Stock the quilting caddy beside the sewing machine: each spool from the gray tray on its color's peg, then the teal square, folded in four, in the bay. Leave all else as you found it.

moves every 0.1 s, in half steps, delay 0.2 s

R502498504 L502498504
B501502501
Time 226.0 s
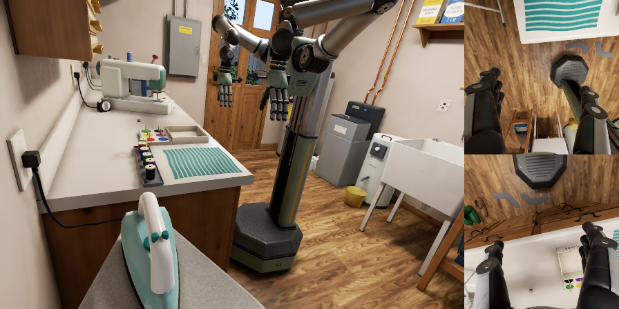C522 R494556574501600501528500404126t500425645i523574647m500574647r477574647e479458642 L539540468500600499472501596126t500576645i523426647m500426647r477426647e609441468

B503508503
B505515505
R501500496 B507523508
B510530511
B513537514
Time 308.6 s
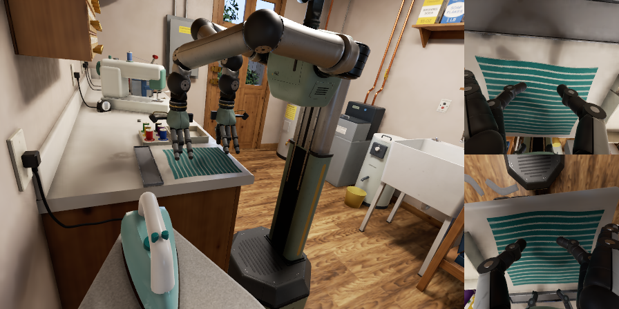C522 R500580474500600500541500409050t500465645i523598633m500533646r477602630e467478532 L458581455500600500458500591050t500535645i523397629m500467646r477397629e518481421

hold
R504506501 L502506498
R508518500 L504516493500502500500
R513534499500502500500 L507528489
R515544497 L507538487498502500500
R511546498 L505540489
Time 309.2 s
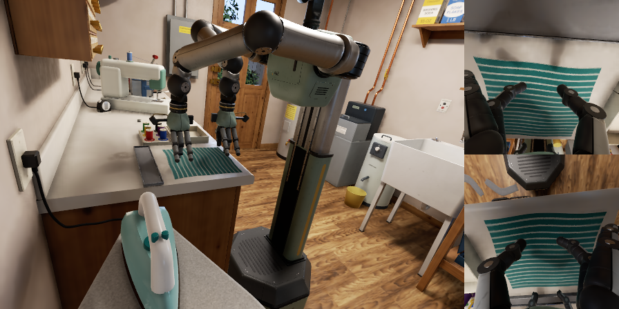C522 R501583474500600500541500409050t500465645i523598633m500533646r477602630e467479532 L458583454500600500459500591050t500535645i523397629m500467646r477397629e518482420

R506538499 L503536497
R504518501498500502500 L502524500
R502504502 Lm500500501
L504510501
L504506501t500498500m500503501
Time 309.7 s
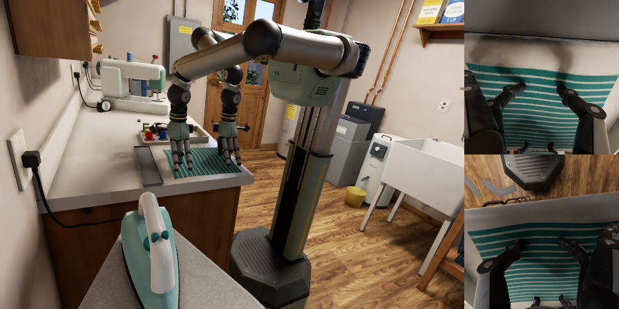C522 R503592473500600500541500409050t500465645i523598633m500533646r477602630e468486529 L458590452499600499460500592050t500535644i523397629m500467645r477397629e517487420

R500502502 Lt500494500i500503502m500508500r500503502
Rm500501501 L503504503t500491499i500507506m500513499r500507506
L503502503m500510499
R500500502 Li500506505r500506505
Lt500496500i500506505m500502500r500506505
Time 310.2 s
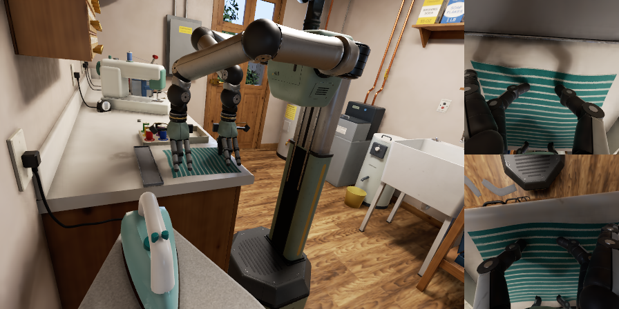C522 R503592473500600500541500409050t500465645i523598633m500533646r477602630e468486529 L458590452500600499460500592037t500530644i523401633m500475645r477401633e517487420

L504500499i500504503m500500501r500504503
Lt500499501i500500499m500498501r500500499
Li500497497m500498501r500497497
Li500498498r500498498
Rt500503500m500497500r500501499 Lt500493499m500508498
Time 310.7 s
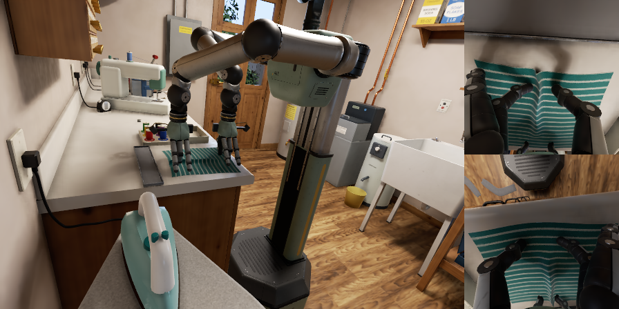C522 R503592473500600499541499409050t500465645i523598633m500533647r477602630e468486529 L458590452500600500460500592030t500526644i523408637m500478645r477408637e517487420

Rt500505500m500495500 Lt500484495i500502502m500522492r500502502
R502502502m500495500 Lt500474490i500505504m500534483r500505504
Rt500505500m500495500 Lt500475489i500507504m500531483r500507504
Rt500505500m500495500 L502500502t500481492i500507504m500520490r500507504
Rt500505500m500495500 L502502502t500482492i500507504r500507504
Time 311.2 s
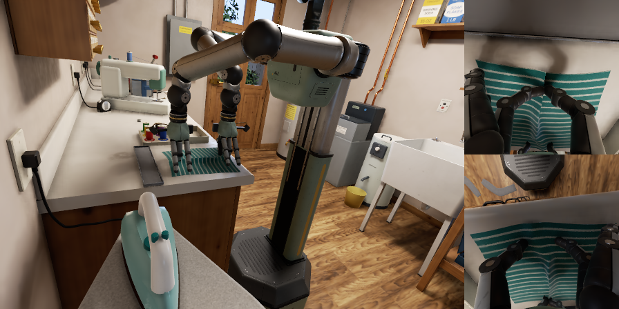C522 R503592473500600499541499409043t500468645i523598633m500529647r477601630e468486529 L458591452500600500460500592000t500510640i523408638m500500637r477408638e517487420

Rt500505500m500495500 L502502500i500507504m500520490r500507504
Rt500505500m500495500 L502502500t500481491i500507504m500522488r500507504
Rt500505500m500495500 Lt500480490m500523487
R500500500t500505500m500495500 Lt500479489i500504501m500523486r500504501
R500502500t500504500m500495500 Lm500524485
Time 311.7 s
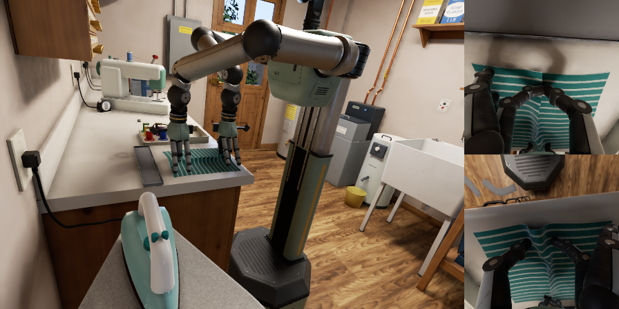C522 R503592473500600500541500409030t500474645i523598633m500522646r477601630e468486529 L458591452500600500460500592000t500510642i523419644m500499640r477419644e517487420

Rt500504500m500495500 Li500502501r500502501
R502500500t500504500m500495500 L502498500t500505503i500476485m500490507r500476485
Rt500504500m500495500 Lt500501503m500493507
Rt500504500m500495500 Lm500495505
Rt500504500m500495500 Lt500498501m500501502
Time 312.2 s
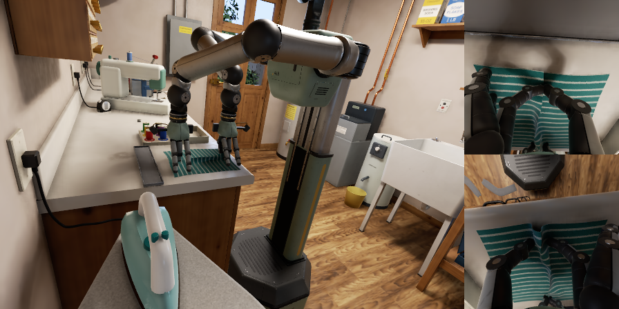C522 R503592473500600500541500409017t500480644i523598633m500515646r477601630e468486529 L458590452500600499460501592000t500511643i523408638m500496643r477408638e517487420

Rt500504500m500495500 Lt500497501m500502502
R500500502t500504500m500495500 L502504500t500496500m500502501
Rm500495500 Lt500495500m500504501
Rt500504500m500495500 Lt500494499m500505500
Rm500495500 Lt500494499
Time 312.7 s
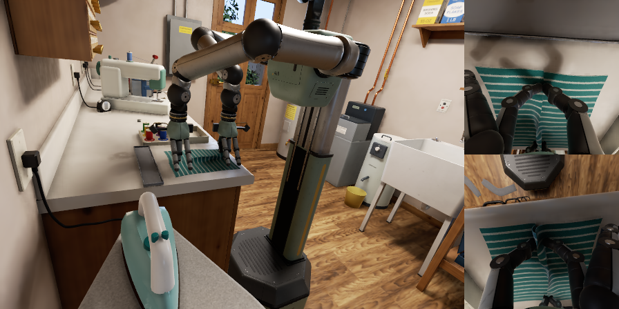C522 R503592473500600499541500409005t500485644i523598633m500508647r477601630e468486529 L458590452500600500460500592000t500509645i523398629m500495646r477398630e517486420

Rt500504500m500494500 Lt500493499
Rt500505500m500499499 Lt500487494i500501501m500518491r500501501
Rt500506498m500491496r500501499 Lt500477486i500504504m500532479r500504503
Rt500516492i500502498m500475486r500499501 Lt500470481i500508506m500541469r500507506
Rt500524486i500499501m500463474r500496504 Li500507506r500506505
Rt500527484i500496503m500460470r500493506 Li500506505m500540470r500506505
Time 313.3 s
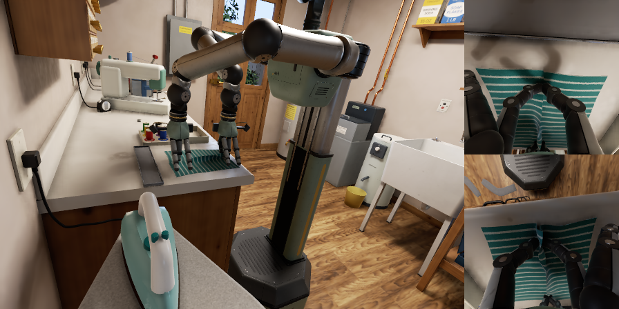C522 R503592473500600499541499409000t500488645i523598633m500506647r477601631e468486529 L458590452500600500460500592000t500508646i523399631m500496647r477399631e517486420

Ri500495503r500493506 Li500507505r500507505
Ri500495503r500494505
Ri500493504r500495504 Lt500472482i500503502
Ri500493504 Lt500482489i500498498m500528481r500498499
Ri500493504r500497502 Lt500506498i500491494m500499496r500492494
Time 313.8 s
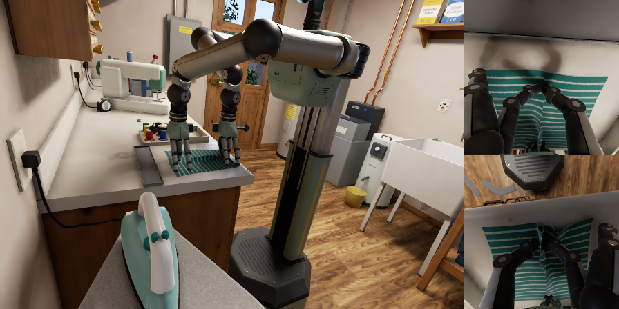C522 R503592473500600499541500409000t500488645i523591638m500505647r477593637e468486529 L458590452500600499460500592000t500507645i523410639m500496647r477409639e517486420

Ri500493504 Lt500520500i500490492m500474500r500489491
Ri500493503 Lt500526500i500489492m500468501r500490492
R502502502 Lt500528501m500467501
Ri500497501 Lt500524500m500475500
Lt500518499m500481499
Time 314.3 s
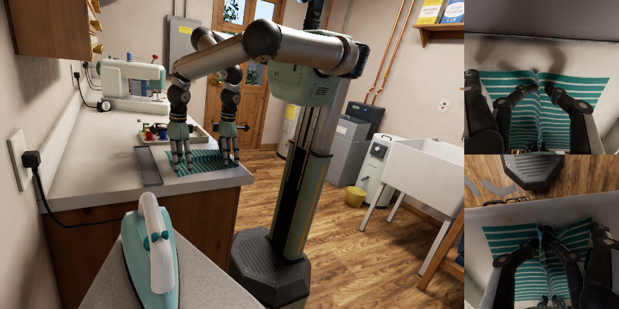C522 R503592473500600499541500409000t500488645i523581644m500505647r477587641e468486529 L458590452500600500460500592020t500518644i523401632m500480645r477400632e517487420

Lt500515500m500486500
Lt500506500m500493500
Lt500488499i500503502m500516499r500502502
Lt500476496i500506505m500533494r500505504
Lt500469491i500506505m500544486r500507506
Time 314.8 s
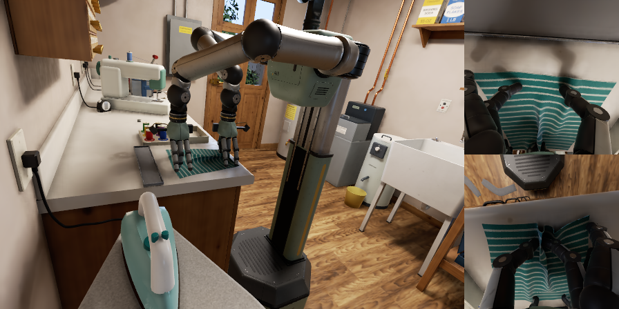C522 R503592473500600499541500409000t500488645i523578645m500505647r477587641e468486529 L458590452500600499460501592061t500539644i523398629m500460645r477397629e517487421

Lt500475493i500506505m500531489r500506505
Lt500486497i500506505m500511498r500506505
Lt500496502i500507505m500497506r500506505
Lt500499503i500507504m500494506r500506504
Li500507504m500494505
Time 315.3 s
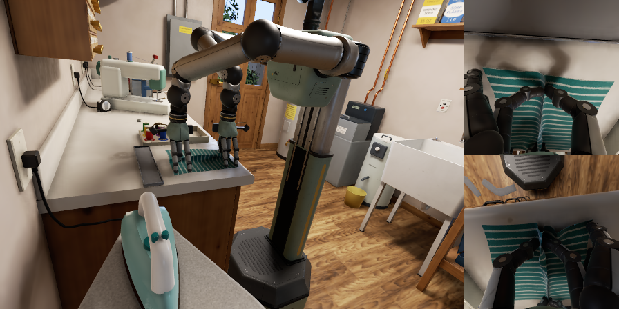C522 R503592473500600499541500409000t500488645i523578645m500505647r477587641e468486529 L458591452500600499460501592000t500513639i523406636m500496637r477405636e517487420

Lt500499502i500507504m500496503r500503502
Lt500500502m500497502r500502501
Lt500501502i500501500m500497502r500500499
Li500495497r500497498
Li500492495m500498501r500496497
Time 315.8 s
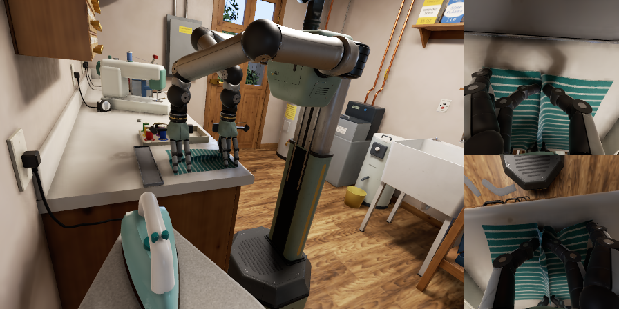C522 R503592473500600499541500409000t500488645i523578645m500505647r477587641e468486529 L458591452500600500460500592003t500510642i523416642m500489644r477412640e517487420

Lt500501501i500491495m500499500r500495496
Lt500494498m500511496r500497498
Lt500485493i500499500m500524488r500500501
Lt500478487i500504502m500533479r500506504
Li500504503r500506504
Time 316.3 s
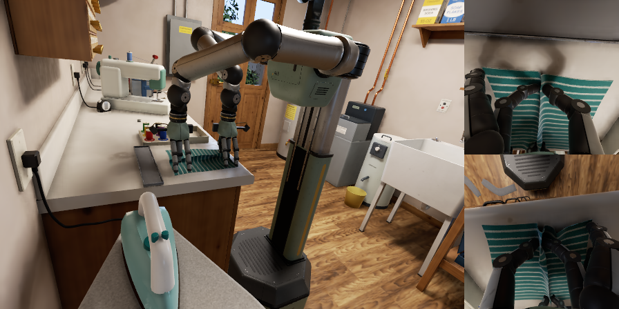C522 R503592473500600499541500409000t500488645i523578645m500505647r477587641e468486529 L458590452500600500460500592001t500509643i523407637m500490644r477407637e517487420

Li500505503
Lt500478488i500506503r500505503
Li500504502
Li500504502r500504502
L502498500i500506503r500503501
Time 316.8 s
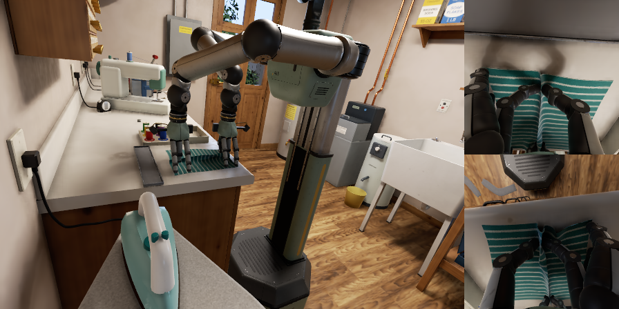C522 R503592473500600499541500409000t500488645i523578645m500505647r477587641e468486529 L458591452500600500460500592000t500508642i523413641m500491644r477413641e517487420

Lr500503501
L502496500r500503501
Lt500485491i500497499m500525485r500497499
L502494502t500501499i500487492m500506497r500488493
Lt500516502i500484490m500488502r500481487
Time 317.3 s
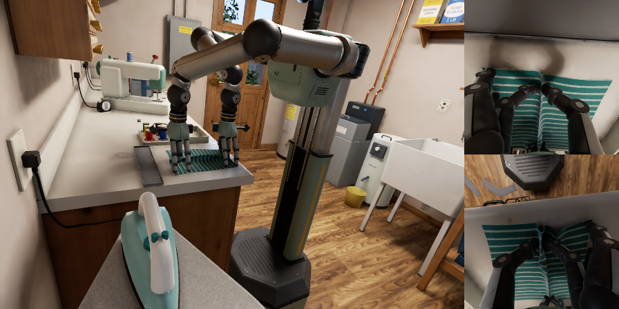C522 R503592473500600499541500409000t500488645i523578645m500505647r477587641e468486529 L458590452500600500460500592000t500508643i523420644m500491644r477419644e517487420

L501496504t500519503i500487491m500483503r500484488
L501498506t500518502i500488491m500482503r500489492
L498498508t500509501m500491502
L498498508m500497500r500498498
L499498506
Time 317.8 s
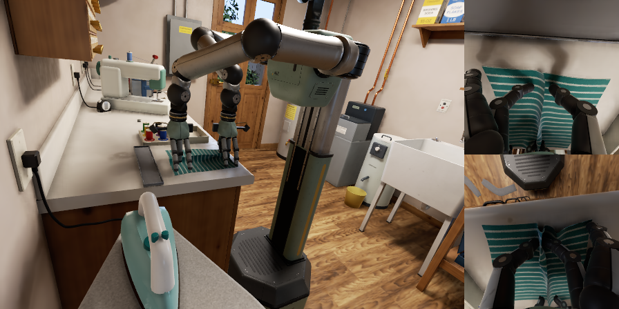C522 R503592473500600499541500409000t500488645i523578645m500505647r477587641e468486529 L458590453500600499460501592028t500524645i523402633m500478646r477400631e517486421

L501498506
L500500508
L500500508
L499498506
L499500504
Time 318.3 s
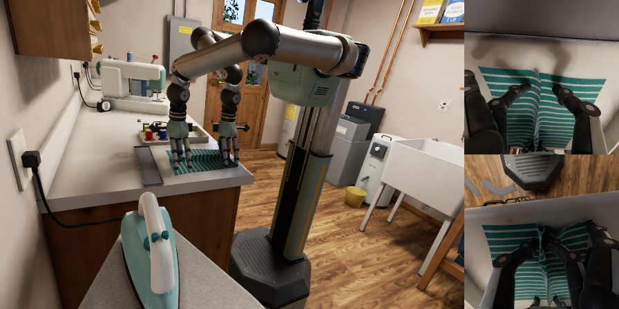C522 R503592473500600499541500409000t500488645i523578645m500505647r477587641e468486529 L457590455500600499460501592034t500527645i523398630m500475646r477398629e516487422

L502502502
L502504502
L502504500
Lm500500501
hold
